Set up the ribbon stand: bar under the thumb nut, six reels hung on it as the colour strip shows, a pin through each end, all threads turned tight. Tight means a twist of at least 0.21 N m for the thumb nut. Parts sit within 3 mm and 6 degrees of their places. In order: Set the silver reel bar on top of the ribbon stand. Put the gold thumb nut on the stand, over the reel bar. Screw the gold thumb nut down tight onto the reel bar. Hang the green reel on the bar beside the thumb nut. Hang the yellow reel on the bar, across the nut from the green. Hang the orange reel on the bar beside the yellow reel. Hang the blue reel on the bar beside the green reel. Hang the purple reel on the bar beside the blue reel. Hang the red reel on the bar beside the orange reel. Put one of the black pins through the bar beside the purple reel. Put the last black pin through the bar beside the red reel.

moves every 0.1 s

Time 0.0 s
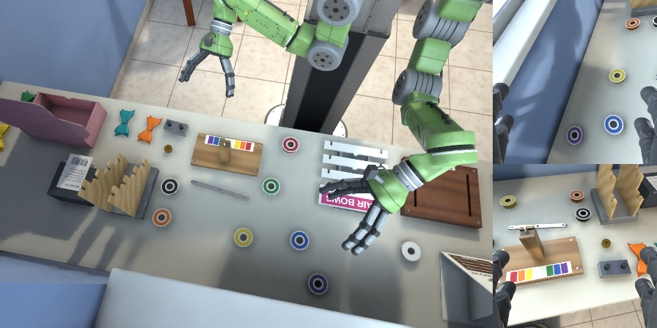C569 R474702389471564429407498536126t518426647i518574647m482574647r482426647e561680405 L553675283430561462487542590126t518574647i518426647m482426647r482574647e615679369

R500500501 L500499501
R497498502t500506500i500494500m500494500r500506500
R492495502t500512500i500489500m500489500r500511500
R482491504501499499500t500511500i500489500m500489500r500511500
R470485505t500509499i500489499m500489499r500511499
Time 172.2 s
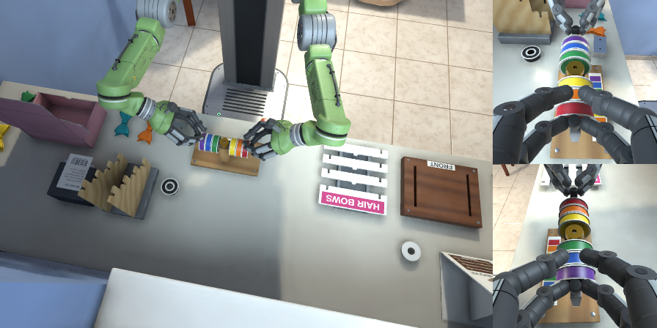C569 R467714355577562484481499402009t519487647i518513647m482513647r482487647e439677440 L506713347422561515520501598004t518510645i518491645m482487646r482513646e552676415

Rm500494497 L500501501
R500499501
L500499502
hold
hold
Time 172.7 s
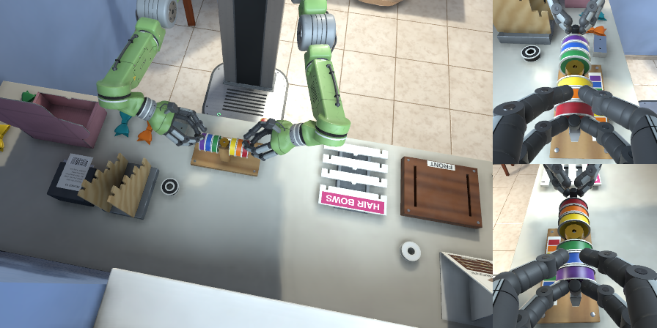C569 R467714355577562484481499402009t519487647i518513647m482513646r482487647e439677440 L506713347422561515520501598004t518510645i518491645m482487646r482513646e552676416

L500499501
Rm500495498
R500502501 L500502501
R500505501 L500504501
R499506501 L500505501
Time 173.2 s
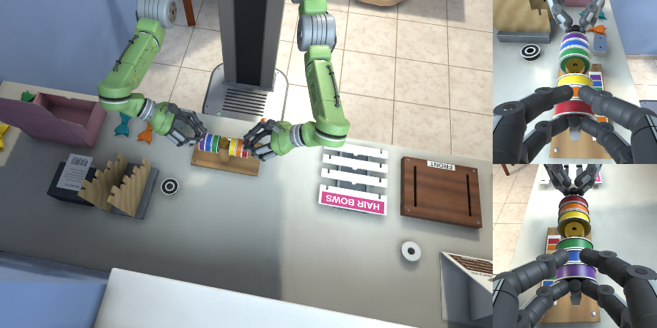C569 R467715355577562484481499402009t519487647i518513647m482513646r482487647e439677439 L506715347422561515520501598004t518510645i518491645m482487646r482513646e552676415

R499505501m500495499 L500505501
R499503501
R500501502
hold
hold
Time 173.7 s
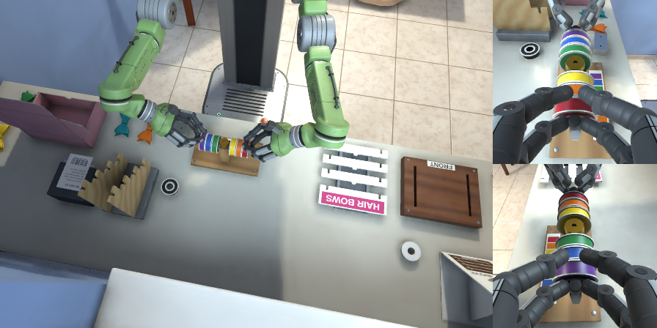C569 R467717355577562484481499402009t519487647i518513647m482513647r482487647e439678440 L506716347422561515520501598004t518510645i518491645m482487646r482513646e552677415

hold
L500500501
Rt500494500i500506500m500501498r500500498 L501500501t500501500i500499500m500503499r500497499
R499500501t500489500i500511500m500507498r500493498 L501500501t500506501i500494501m500497500r500502500
Rm500509498r500491498 Lt500511502i500488502m500492501r500508501
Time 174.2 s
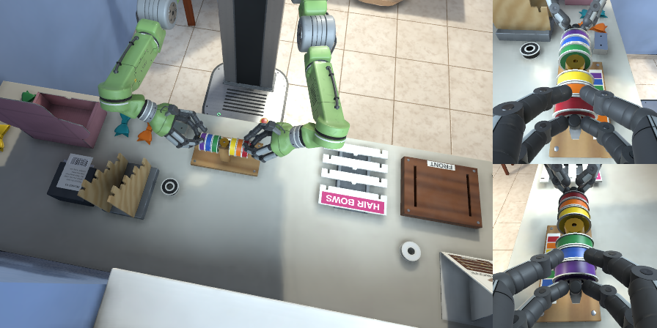C569 R467717355577562484481499402023t519480647i518519647m482516645r482484645e439678440 L506716347422561515520501598010t518514645i518488645m482486646r482514646e552677415

Rm500509500r500491500 Lt500512502i500487502m500490501r500510501
Rm500506502r500494502 Lt500508501
hold
hold
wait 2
L499500502
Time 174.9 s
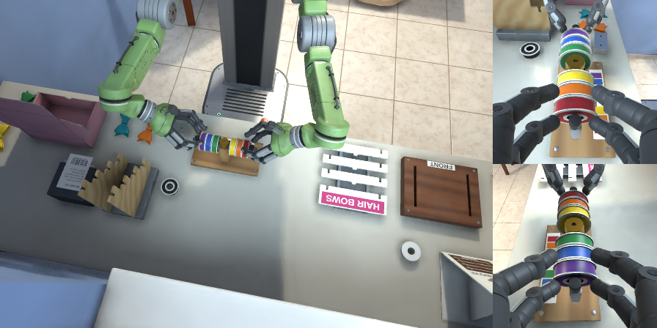C569 R467717355577562484481499402031t519476647i518523647m482524647r482476647e439678440 L506716347422561515520501598031t518524647i518477647m482477647r482523647e552677415

hold
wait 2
R500498501t500495500i500506500m500505500r500495500 L501498502t500505500i500495500m500495500r500505500
R499496502t500489500i500511500m500511500r500489500 L502496501t500511500i500489500m500489500r500511500
R496492502t500484500i500516500m500516500r500484500 L504492500t500515500i500484500m500484500r500516500
R493488503t500485500i500516500m500516500r500484500 L506487498t500515500i500484500m500484500r500516500
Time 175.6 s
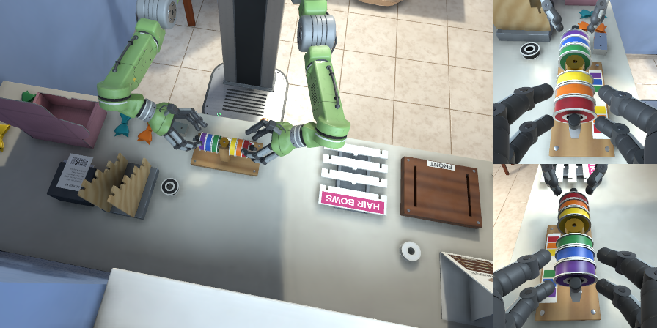C569 R466716355577562484481499402045t519469647i518530647m482530647r482470647e439677440 L506716347422561515520501598045t518531647i518470647m482470647r482530647e552676415

R487480503 L510479494
R483474504e492490498 L513473491
R482470504e491489497 L514470488
R483472505 L513472488
R487478504 L510478491
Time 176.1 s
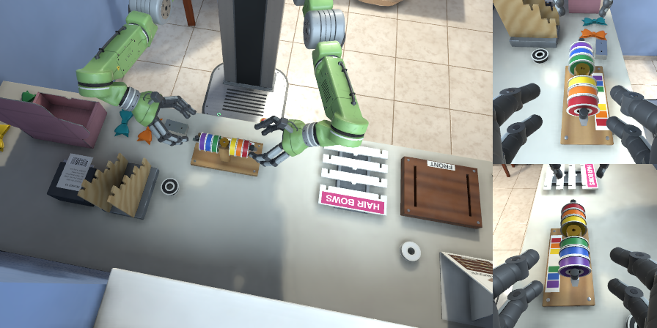C569 R458703357577562484480499402071t519457647i518544647m482543647r482457647e435672440 L513702342422561515520501598070t518543647i518457647m482457647r482543647e555666410

R491486503 L506486496
R496493502 L503493499
hold
hold
hold
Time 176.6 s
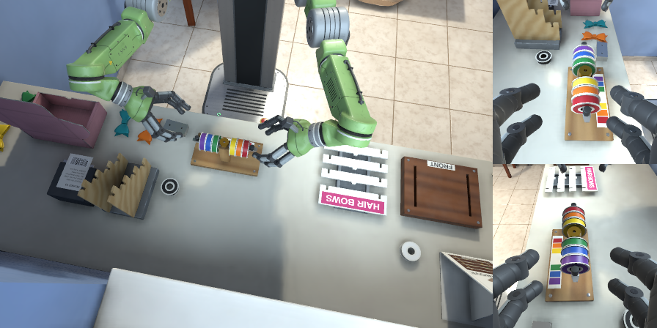C569 R456699357577562484481499402071t519457647i518544647m482544647r482457647e434670439 L515699340422561515520501598070t518543647i518457647m482457647r482543647e556663408

hold
hold
hold
hold
hold
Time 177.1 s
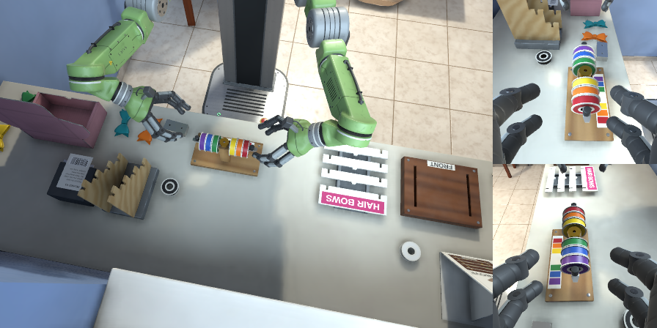C569 R456699357577562484481499402071t519457647i518544647m482544647r482457647e434670439 L514699340422561515520501598070t518543647i518457647m482457647r482543647e556663408

done
